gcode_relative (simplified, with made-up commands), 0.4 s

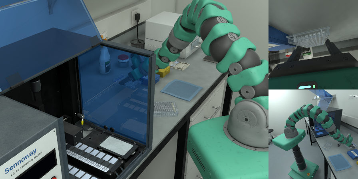R 729 256 44, 56 53 -64, -68 73 0, 79. Camera -703 554 800, 85 -20 -49, -22 -97 1

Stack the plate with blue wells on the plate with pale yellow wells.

G91 G1 X-7.4 Y-2.3 Z5.5 A-0.3 B-0.3 C1.5 S73.5
